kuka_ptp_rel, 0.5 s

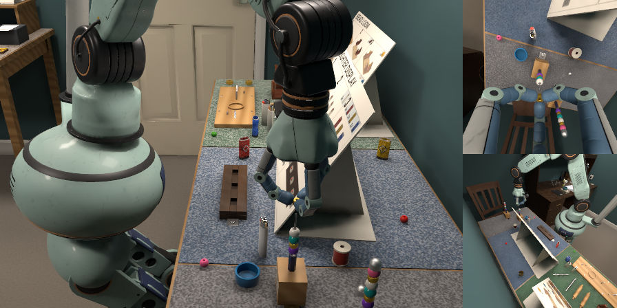R joints 70 26 97 11 55 -39, 168 -478 175, 1 0 -100, 80 -60 0, 9, tips 0 -13 131, 10 6 132, -11 6 132. Torso joints 248. Base. Camera -106 -951 548, 30 83 -47, 94 -34 0

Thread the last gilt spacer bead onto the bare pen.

PTP_REL {A1 -0.37, A2 1.81, A3 1.14, A4 0.42, A5 -2.96, A6 -0.34}
GRIP(0.0)
SET_thumb({thumb_x 0.0, thumb_y -0.3, thumb_z 1.5})
SET_index({index_x 1.4, index_y -1.4, index_z 0.5})
